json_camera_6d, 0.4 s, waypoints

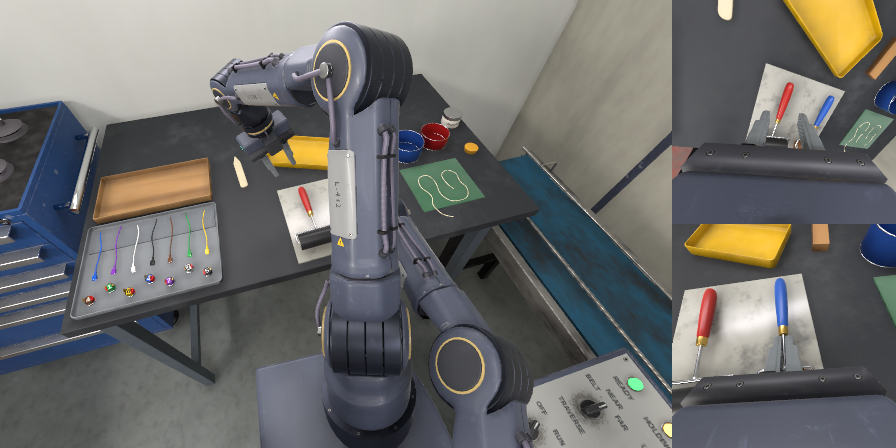R 57 -42 830, -19 -13 97, 96 -21 16, 4. L -129 -142 757, 24 50 83, 81 -58 11, 40. Camera 671, 0 -59 -81
{"right": {"position": [0.057, -0.042, 0.830], "rotation": [-0.185, -0.969, -0.165, 0.964, -0.211, 0.159], "gripper": 0.004}, "left": {"position": [-0.129, -0.142, 0.757], "rotation": [-0.537, -0.646, 0.542, 0.808, -0.579, 0.110], "gripper": 0.040}}

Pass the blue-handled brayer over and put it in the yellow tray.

{"right": {"position": [0.052, -0.069, 0.776], "rotation": [-0.253, -0.951, -0.178, 0.933, -0.288, 0.214], "gripper": 0.000}, "left": {"position": [-0.095, -0.144, 0.759], "rotation": [-0.537, -0.643, 0.547, 0.805, -0.583, 0.105], "gripper": 0.040}}
